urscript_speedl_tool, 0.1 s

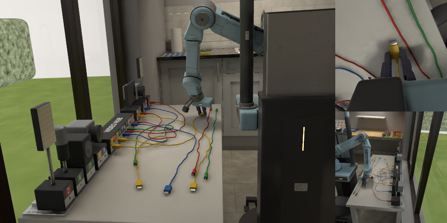R 140 447 1598, 20 92 33, 84 1 -54, 18. Base. Camera 469, -2 26 97, 100 6 0

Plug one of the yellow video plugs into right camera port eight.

speedl(in_tool([0.049, -0.015, -0.111, 0.07, 0.00, -0.16]), a=5)
rq_move(255)
set_base([0.000, 0.000, 0.00])
